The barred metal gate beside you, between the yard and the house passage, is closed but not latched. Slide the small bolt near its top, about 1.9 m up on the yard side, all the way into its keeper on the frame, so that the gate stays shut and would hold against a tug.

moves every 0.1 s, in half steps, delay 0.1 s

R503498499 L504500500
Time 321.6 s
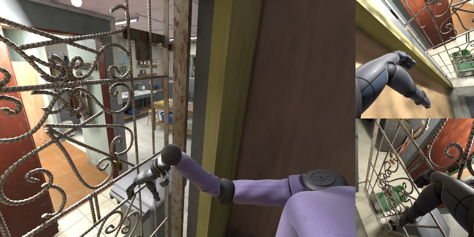C518 R471616368501600500401501514083t517489604i526592607m507592607e550619380 L489509236501600500599499486083t517511604i526408607m507408607e556521217

E510500
E532500
L505498498 E556500
E567500
E555500
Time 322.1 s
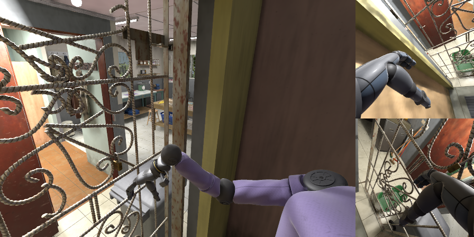C518 R471616368501600500401501514083t517489604i526592607m507592607e550619380 L489508236501600500599499486083t517511604i526408607m507408607e556521217

hold
hold
hold
hold
hold
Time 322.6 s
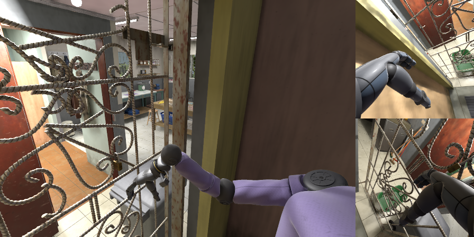C518 R471616368501600500401501514083t517489604i526592607m507592607e550619380 L489509236501600500599499486083t517511604i526408607m507408607e556521217

hold
R504492501t500501500i500499500m500499500
R509474508503504505500t500504501i500495500m500495500
R516452515507506513500
R521430525511510519500t500508501i500495500m500495500
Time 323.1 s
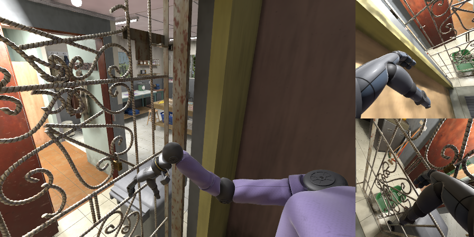C518 R472611370496600503401496517081t517492605i526588607m507588607e550618381 L489509236501600500599499486083t517511604i526408607m507408607e556521217

R525412530514512521500t500507501i500495500m500495500
R526404531512514523500t500506500i500495500m500495500
R526404531514514524500t500505500i500495500m500495500
R526404534514514524500t500504500i500495500m500495500
R526404531514512524500t500505500i500495500m500495500
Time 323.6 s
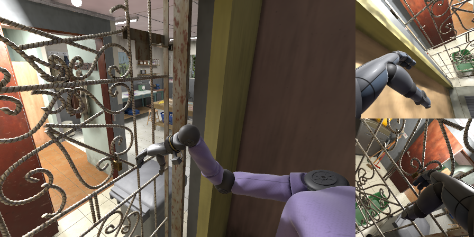C518 R477589378478596515407474526065t517501606i526582607m507582607e550611386 L489508236501600500599499486083t517511604i526408607m507408607e556521217

R528404533514514524500t500505500i500495500m500495500
R528406533515514523500t500505500i500495500m500495500
R525406533515514523500t500504500i500495500m500495500
R525404533514514524500t500504500i500495500m500495500
R526406531514512524500t500504500i500495500m500495500
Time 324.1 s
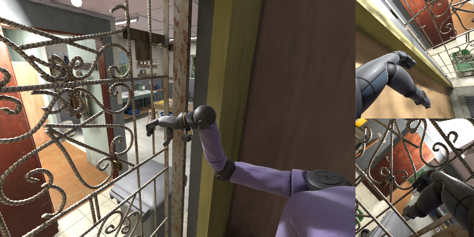C518 R483563388460586532419451532052t517507606i526574607m507574607e550600391 L489509236501600500599499486083t517511604i526408607m507408607e556521217

R526406531514512524500t500504500i500495500m500495500
R525406533514514524500t500504500i500495500m500495500
R525406533514514524500t500504500i500495500m500495500
R525406533514514524500t500504500i500495500m500495500
R526406531514514524500t500504500i500495500m500495500e510458510
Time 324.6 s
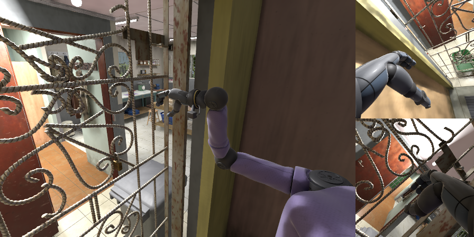C518 R489535398447569550439428533037t517513606i526566607m507566607e552587394 L489509236501600500599499486083t517511604i526408607m507408607e556521217

R525406530516514525500t500504500i500495500m500495500e511458512
R525406533516514525500t500504500i500495500m500495500
R525406533514512524500t500504500i500495500m500495500
R523408532514512524500t500504500i500495500m500495500
R523408532514514524500t500504500i500495500m500495500
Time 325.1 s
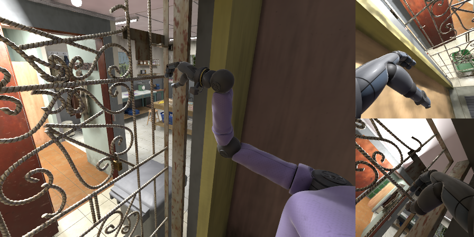C518 R495509408441548565461412529024t517519606i526558607m507558607e554575396 L489509236501600500599499486083t517511604i526408607m507408607e556521216

R525408530514514524500t500505500i500495500m500495500
R524414527512512523500t500505500i500495500m500495500
R521424525512510520500t500505500i500495500m500495500
R515442520510508516500t500505500i500495500m500495500
R513460513507506511500t500505500i500495500m500495500
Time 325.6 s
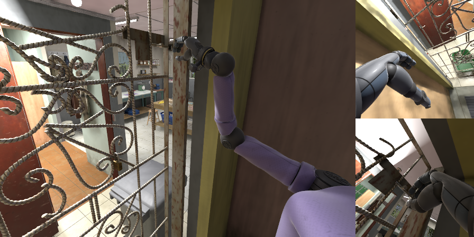C518 R500489416441530575480405522011t517525606i526552607m507552607e555567394 L489509236501600500599499486083t517511604i526408607m507408607e556521216

R508480506503504505500t500505500i500495500m500495500
Rt500505500i500495500m500495500
R503498497t500505500
Rt499505500
hold
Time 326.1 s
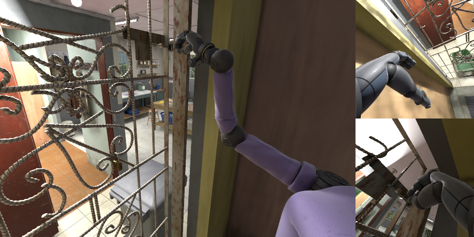C518 R500485417442526577484403521000t517532606i526545607m507545607e556564394 L489509236501600500599499486083t517511604i526408607m507408607e556521216

Rt501510496i500493496m500496498
R505496497t503522490i500485492m500491496
R507494495t504531482i500479486m500488493
Rt503522489i500485491m500492496
Rt502514494i500491495m500496498
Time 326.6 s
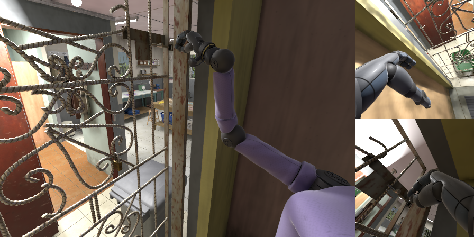C518 R501485417441526577484403521000t517538604i526541605m507541605e556564394 L489509236501600500599499486083t517511604i526408607m507408607e556521216

R504498498t500506497i500496497m500499499
Rt499498500i500501500m500502501
R498498499
R480496499
R458492497t500500499
R441490496m500501500
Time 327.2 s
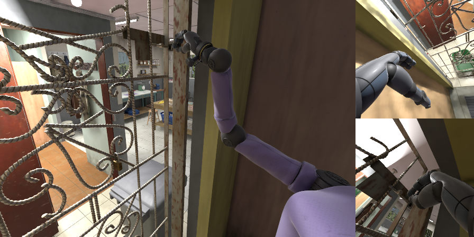C518 R497485417442526577484404521000t516535605i526543606m507543606e555564393 L489508236501600500599499486083t517511604i526408607m507408607e556521216

R433492500
R437494511
R450494521
R462496525
R474496526t499501500
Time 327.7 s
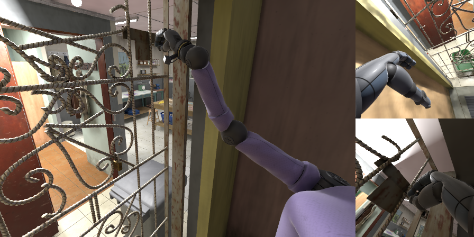C518 R479483421442526577484404521000t517535604i526543606m507543606e553555383 L489509236501600500599499486083t517511604i526408607m507408607e556521216

R490496522
R502498517
R512498514i500499500
R518498512
R524498512
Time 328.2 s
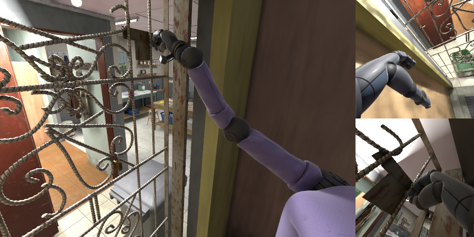C518 R478483425441526577484403520000t516535604i526543606m507543606e554553383 L489509236501600500599499486083t517511604i526408607m507408607e556521216

R529498518499500502500
R531498525
R532496531i500498500e515502520
R532496534m500500501
R530496532m500500501
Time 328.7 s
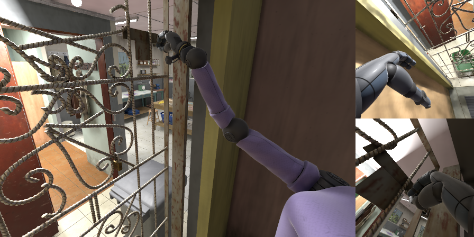C518 R482483430441526576484403520000t516535604i526544606m507544606e555556387 L489508236501600500599499486083t517511604i526408607m507408607e557521216

R524498524i500498499m500501500
R524498524m500501500
hold
hold
R511498509
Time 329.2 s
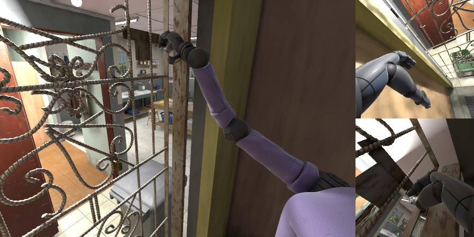C518 R483483432440526576484403520000t516534604i526543606m507543606e557556390 L488509235501600500599499486083t517511604i526408607m507408607e557521216

R503498493t499497501i500503501m500506502
R509498482t499485501i500517502m500516502
R523498472t499473501i500525501m500525502
R540500460t500474500i500527500m500526500
R553504450m500518499
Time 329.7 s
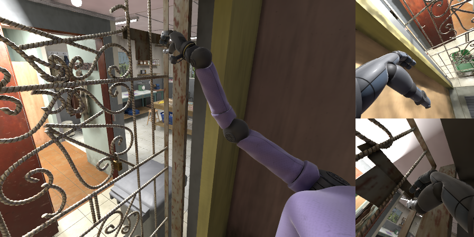C518 R488483427441526576484403521037t515513606i526565608m507565608e556559390 L489508237501600500599499486083t517511604i526408607m507408607e556521217

R559504452 L503500497
R561502456t501498500i500503499
R550500466
R534500476
R518498487
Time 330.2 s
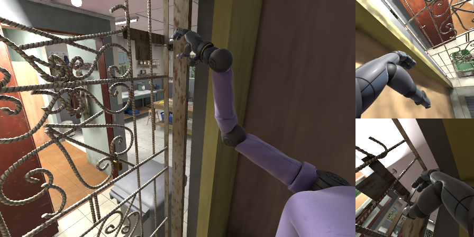C518 R500484417441526576484403521053t516506605i526574607m507574607e556564393 L489508236501600500599499486083t517511604i526408607m507408607e556521217

R507498495 L503500497
hold
hold
hold
hold
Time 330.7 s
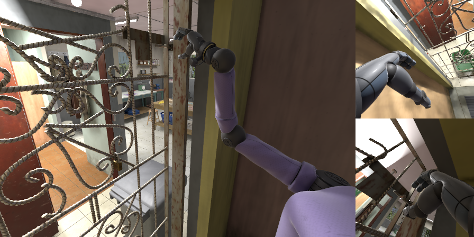C518 R501485416441526576484403521053t516506606i526574607m507574607e556564394 L489509236501600500599499486083t517511604i526408607m507408607e556521217

hold
hold
hold
hold
hold
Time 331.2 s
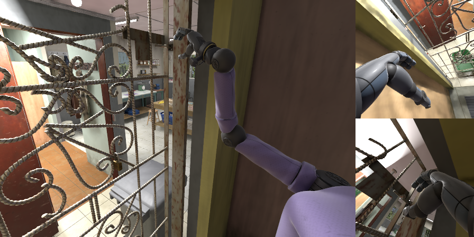C518 R501485416441526576484403521053t516506606i526574607m507574607e556564394 L489509236501600500599499486083t517511604i526408607m507408607e556521217

hold
hold
hold
hold
hold
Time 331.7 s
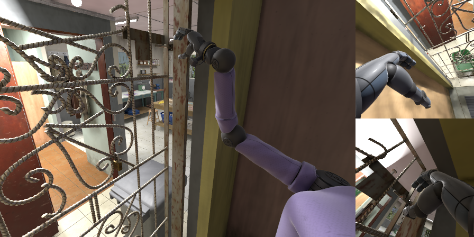C518 R501485416441526576484403521053t516506606i526574607m507574607e556564394 L489509236501600500599499486083t517511604i526408607m507408607e556521217

done
